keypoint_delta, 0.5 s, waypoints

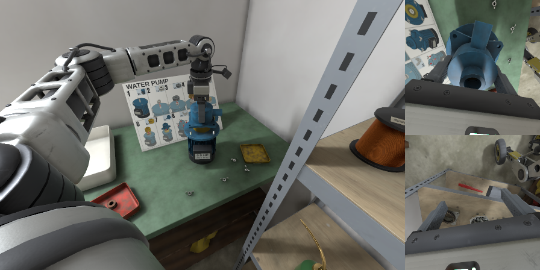R 338 473 -394, 0 100 0, -78 0 63, 110. L -3 302 505, 0 100 0, 2 0 -100, 80. Base. Head 39 39. Camera 519, 0 63 78, 100 0 0

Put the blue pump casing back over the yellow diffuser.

R500500500 L500523499500500511501500491 B500500500
